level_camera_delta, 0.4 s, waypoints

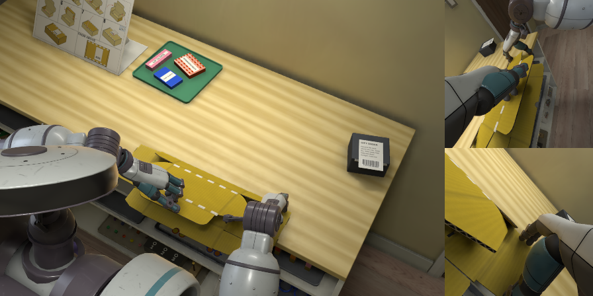R 187 1366 804, 17 99 -3, 33 -3 94, 112, tips 21 -6 152, 30 126 154, 5 126 154. L -161 1247 806, -6 100 -1, -98 -6 -18, 0, tips 83 -118 99, 34 -101 130, 7 -105 138. Base. Camera 2206, 2 78 63, 100 -3 0

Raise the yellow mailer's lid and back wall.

R502512499501501499485t505501500i499493502m501501500 L520460530503480489500t500500500i500501500m500500500 B500500500
